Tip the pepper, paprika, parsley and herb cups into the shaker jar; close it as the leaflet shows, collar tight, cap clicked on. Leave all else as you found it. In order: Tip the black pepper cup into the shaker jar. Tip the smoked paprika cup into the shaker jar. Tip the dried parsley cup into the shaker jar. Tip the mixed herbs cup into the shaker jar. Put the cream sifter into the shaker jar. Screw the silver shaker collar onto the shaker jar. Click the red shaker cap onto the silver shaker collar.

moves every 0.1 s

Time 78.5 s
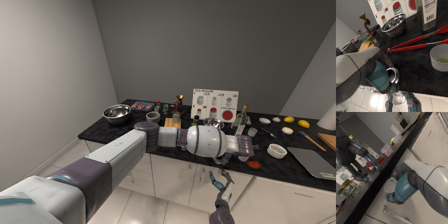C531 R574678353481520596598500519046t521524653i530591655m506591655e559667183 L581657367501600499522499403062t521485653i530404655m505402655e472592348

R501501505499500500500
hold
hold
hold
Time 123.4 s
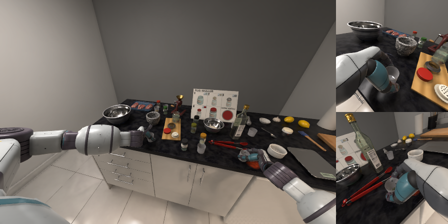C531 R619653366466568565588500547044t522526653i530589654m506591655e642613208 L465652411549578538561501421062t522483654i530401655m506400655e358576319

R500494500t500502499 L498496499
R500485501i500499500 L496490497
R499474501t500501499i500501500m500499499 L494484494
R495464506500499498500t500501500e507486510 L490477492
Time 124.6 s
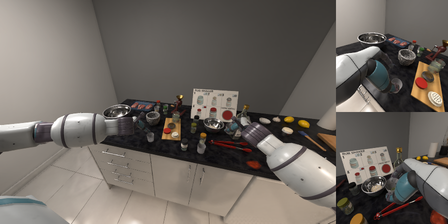C531 R597617394479577560579478557044t522526653i530589654m505591655e637605245 L457627405549578539561501421062t522483654i530401655m506400655e347563311

R458494547500496490500t500502500i500499500e470499554 L500500500
R458498548500496490500e467498552
R458501549500496490500i499500500e464497550
R458498549500496491500t500502500e462493549
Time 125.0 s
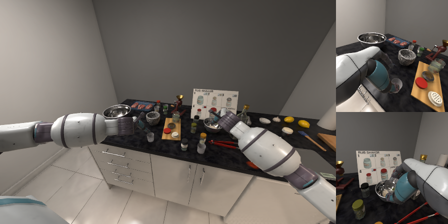C531 R580616415487580558571467562045t522525653i530590654m505591655e623604268 L458627405549578539561501421062t522483654i530401655m506400655e348563310

R457500548500496491500e460491547
R458501548500496490500i501500500e458490545
R458500548501496490500e455487543
R458503548501496490500e452486540
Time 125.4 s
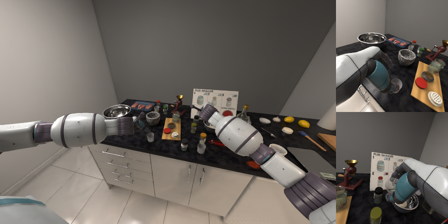C531 R565615433494582556563459567045t521525653i530590654m505591655e605599288 L458627405549578539561501421062t522483654i530401655m506400655e348563310

R458505548500495489500m500499500e449484538
R458511547500495488500e445484536
R458515546500495487500e441485533
R460517543500494487500e438483529
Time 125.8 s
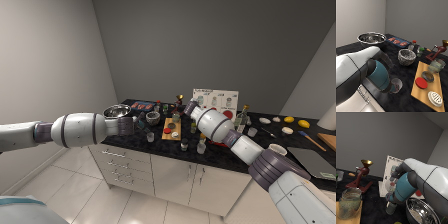C531 R546619457505583555548449572045t522525653i530590655m505591655e582591304 L458627405549578539561501421062t522483654i530401655m506400655e348564310

R463519539500494488500e438474527
R471515532501495490500e445470522
R482510521501497493500e457480514
R492507511501498496500e474493506
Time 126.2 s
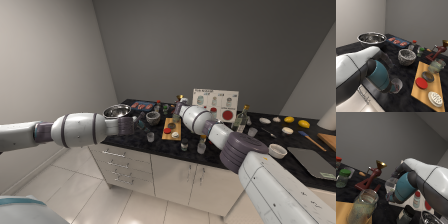C531 R534625471514582556534443575045t522525654i530590655m505591655e559580314 L458627405549578538561501421062t522483654i530401655m506400655e348564310

R498503504e490498502
Re498500500
hold
hold
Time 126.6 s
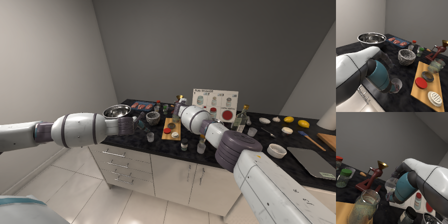C531 R533626472514581556533442575045t522525654i530590655m505591655e555580315 L458627406549578539561501421062t522483654i530401655m506400655e347564311

hold
hold
R500501501 L499500500
hold
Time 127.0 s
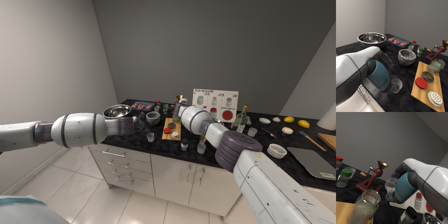C531 R533626473514581556533442575045t522525654i530590655m505591655e555580315 L458627406549578539561501421062t522483654i530401655m506400655e348564311

R499501500
hold
hold
R497501501500499496500
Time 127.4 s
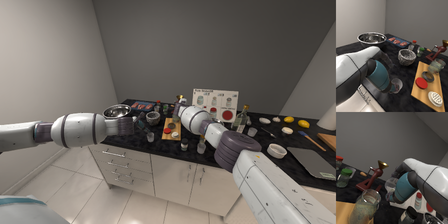C531 R533626473514581556533442575045t522525654i530590655m505591655e555580315 L457627406549578539561501421062t522483654i530401655m506400655e348564311

R494501503499496491500
R490502505499493483500
R488503506499491477500
R485504504499489474500
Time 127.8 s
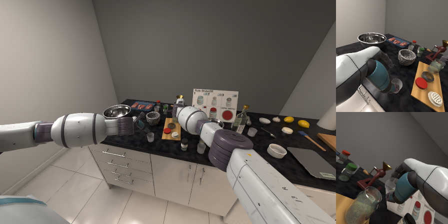C531 R530627475527578557512439578045t522525654i530590655m505591655e547579316 L457627406549578539561501421062t522483654i530401655m506400655e347564311

R487502503499488474500
R489502501499489475500
R491501500499489476500
R491501500499490478500
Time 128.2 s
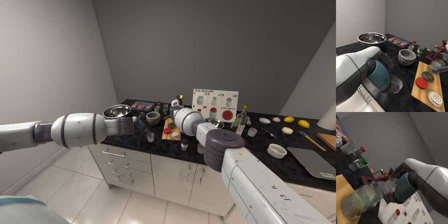C531 R526628475545565562476443578045t522525654i530590655m505591655e544579316 L457627406549578539561501421062t522483654i530401655m506400655e348564311

R492501500499491480500e503503500
R492502499499492481500e504507499
R494502499499492482500e505506499
R495499499500492482500e505502499
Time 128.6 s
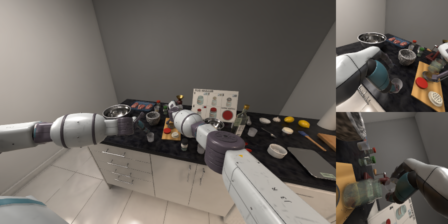C531 R523628475554552567451455574045t522525654i530590655m505591655e545580315 L457627405549578538561501421062t522483654i530401655m506400655e347563310

R495501498500491482500e505503498
R494504497499491481500e506504499
R495502498499492481500e506503499
R495502498499492482500e506504499
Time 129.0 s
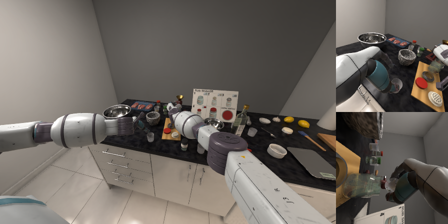C531 R520628475557537573431473567045t522525654i530590655m505591655e547582315 L457627405549578538561501421062t522483654i530401655m506400655e347563310

R495502498499492482500e507501499
R497502498499492482500e508501500
R498501498499493483500
R498501498500495488500
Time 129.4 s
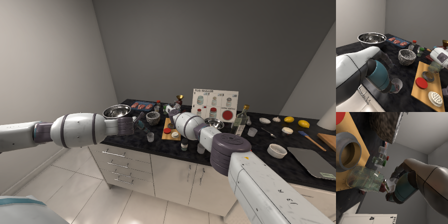C531 R519628474556524579420491560045t522525654i530590655m505591655e550582315 L457627405549578538561501421062t522483654i530401655m506400655e347563310

R498500499500496493500
R498502500499498497500
R499500500
hold
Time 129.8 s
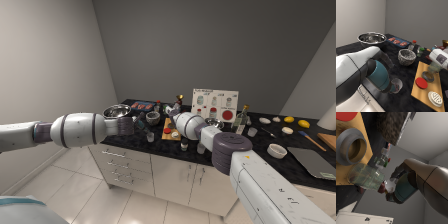C531 R518628474555519581417500556045t522525654i530590655m505591655e551581315 L457627405549578539561501421062t522483654i530401655m506400655e347563310

hold
hold
hold
hold
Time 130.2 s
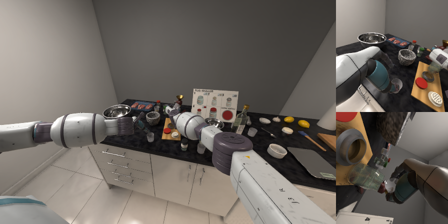C531 R518628474555519581417500556045t522525654i530590655m505591655e551581315 L457627405549578539561501421062t522483654i530401655m506400655e347563310

R500499500
R501498500
hold
hold
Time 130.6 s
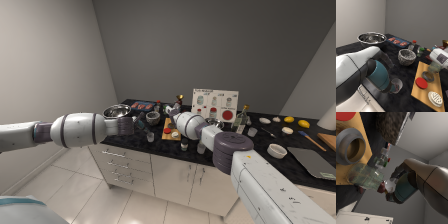C531 R518627474555519581417500556045t522525654i530590655m505591655e551581315 L457627405549578539561501421062t522483654i530401655m506400655e347563310

hold
R500500501500502503500
R501499501501504508500
R503497502501507515500
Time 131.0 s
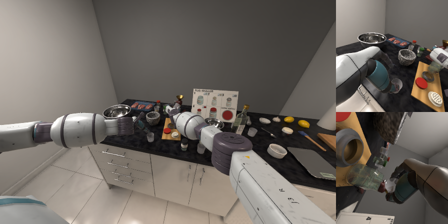C531 R519627474556521580418497558045t522525653i530590655m505591655e550582315 L457627405549578539561501421062t522483654i530401655m506400655e347563310

R505496503501509522500
R506496503501511527500
R509497503501513529500
R510498502502513530500
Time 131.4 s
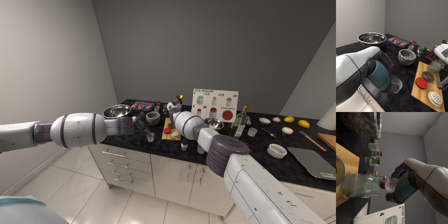C531 R521626475556543571437466570045t522525654i530590655m505591655e547584314 L457627405549578539561501421062t522483654i530401655m506400655e347563310

R510498502502513530500e493501500
R510498501502513530500e495496501
R511497501502514530500e497493502
R512499500501514530500e500495502
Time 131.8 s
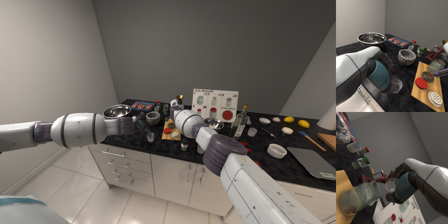C531 R526626475545564562474443578045t522525654i530590655m505591655e545583314 L457627406549578539561501421062t522483654i530401655m506400655e348563310

R512499500501513529500e503495502
R513496500501513529500e508494502
R514495497501513529500e515493501
R517495490501512527500
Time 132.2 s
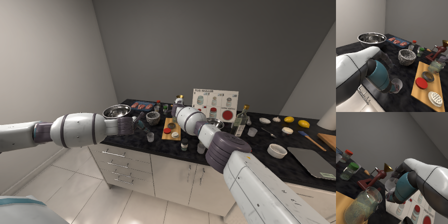C531 R530626474524579557516439578045t522525654i530590655m505591655e549581315 L457627405549578538561501421062t522483654i530401655m506400655e347563310

R523489482501511524500
R531487472501509520500
R536484464501507516500
R539483458500506514500
